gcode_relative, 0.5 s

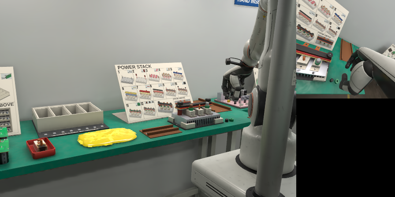R 507 -308 109, 4 0 -100, 94 -34 4, 11, tips 25 44 154, 25 90 156, 9 62 105, -14 57 94, -30 56 84. Base. Camera -399 670 398, 85 -48 -22, -49 -87 2

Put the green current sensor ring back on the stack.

G91 G1 X-11.4 Y-11.4 Z-70.6 A0.1 B-0.3 C-2.1 S10.8
